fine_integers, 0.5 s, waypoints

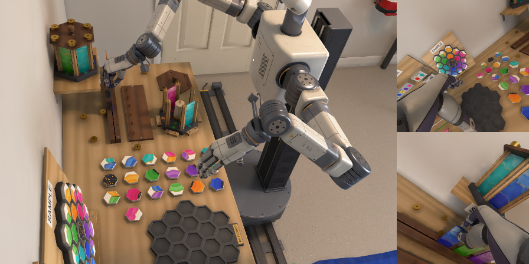R 699 -55 134, 21 -1 -98, 98 -2 21, 0, tips 15 40 124, 16 53 125, 6 44 70, -10 40 62, -21 39 56. L 430 499 308, 0 0 -100, -100 0 0, 96, tips 15 12 123, 21 -106 124, 4 -106 125, -13 -107 122, -28 -104 102. Base. Camera 732 1134 1197, -22 -64 -74, -97 21 11
69853,-5523,13355,21314,20852,2207,0,1524,3966,12392,1640,5311,12522,597,4368,7014,-960,3987,6183,-2058,3910,5562,42954,49880,30776,22205,-22215,-1,9600,1509,1204,12307,2107,-10567,12423,401,-10620,12530,-1250,-10691,12154,-2810,-10438,10221,0,0,0

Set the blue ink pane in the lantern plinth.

64364,-3818,20929,21311,20845,2080,0,1583,4797,12076,1718,4503,12216,600,4372,6543,-949,4071,5734,-2047,4002,5232,42923,49887,30776,22207,-22216,0,9600,1509,1204,12307,2107,-10567,12423,401,-10620,12530,-1251,-10691,12154,-2810,-10438,10221,0,-19,1
